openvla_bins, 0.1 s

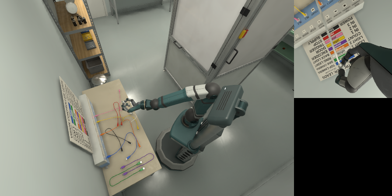R -173 27 963, -82 -54 18, -57 82 -10, 1, tips 17 35 106, 22 57 109, 7 45 62. Base. Camera 1283, 1 -54 -84

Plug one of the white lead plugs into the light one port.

132 140 130 131 136 119 0 128 128 128 128 128 128 128 128 128 128 128 128
